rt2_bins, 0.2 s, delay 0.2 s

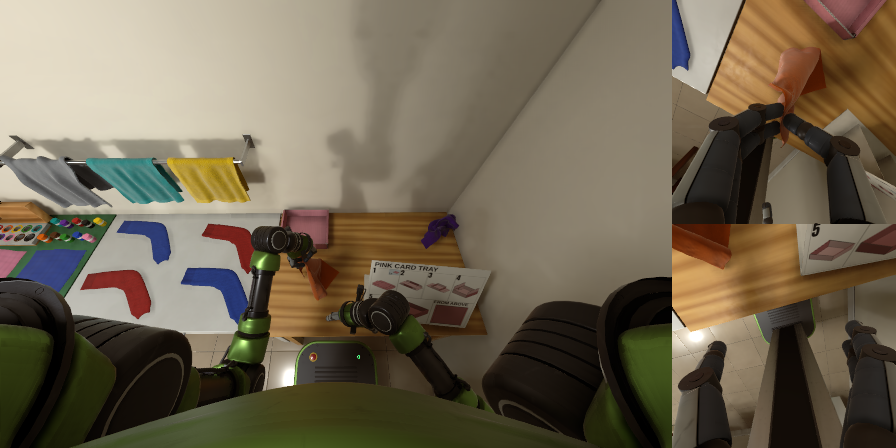R 220 -52 259, 0 0 -100, -17 -99 0, 126, tips 0 -75 146, 12 74 147, -12 74 147. L 425 115 267, 0 0 -100, 50 -87 0, 0, tips 0 8 142, 12 -8 144, -12 -9 145. Base. Head 0 57. Camera 102 -2 1020, 54 0 -84, 0 -100 0

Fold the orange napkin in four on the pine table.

0 128 128 128 128 128 128 0 128 128 128 128 128 128 128 128 128 133 119 128 128 128 128 255 128 128 128 128 128 128 128 128 128 123 136 128 128 128
